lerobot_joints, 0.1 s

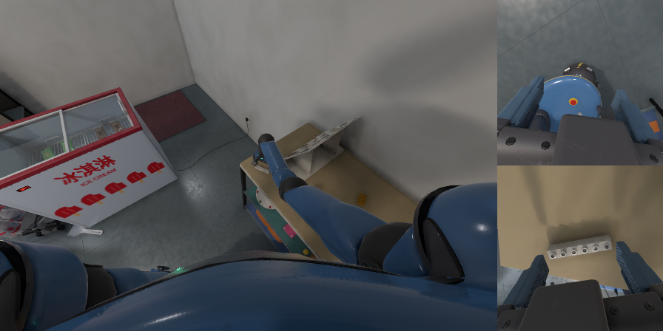R joints -6 35 46 0 -81 41, 623 -153 899, 0 0 -100, -57 -82 0, 94. L joints 80 0 47 0 -47 0, 121 452 652, 0 0 -100, 98 -18 0, 94. Torso joints 819. Base. Camera 100 -8 1732, 54 -6 -84, -11 -99 0
{"right_j1.pos": -6.5, "right_j2.pos": 35.3, "right_j3.pos": 45.8, "right_j4.pos": 0.2, "right_j5.pos": -81.3, "right_j6.pos": 41.1, "right_grip.pos": 100, "left_j1.pos": 80.2, "left_j2.pos": -0.2, "left_j3.pos": 46.7, "left_j4.pos": 0.0, "left_j5.pos": -46.5, "left_j6.pos": -0.3, "left_grip.pos": 100, "t1.pos": 819.3, "forward.pos": 0.0, "left.pos": 0.0, "turn_left.pos": 0.0}

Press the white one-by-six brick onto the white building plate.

{"right_j1.pos": -6.5, "right_j2.pos": 36.0, "right_j3.pos": 42.7, "right_j4.pos": 0.2, "right_j5.pos": -78.8, "right_j6.pos": 41.1, "right_grip.pos": 100, "left_j1.pos": 80.2, "left_j2.pos": -0.3, "left_j3.pos": 46.8, "left_j4.pos": 0.0, "left_j5.pos": -46.6, "left_j6.pos": -0.4, "left_grip.pos": 100, "t1.pos": 819.3, "forward.pos": 0.1, "left.pos": 0.0, "turn_left.pos": 0.0}
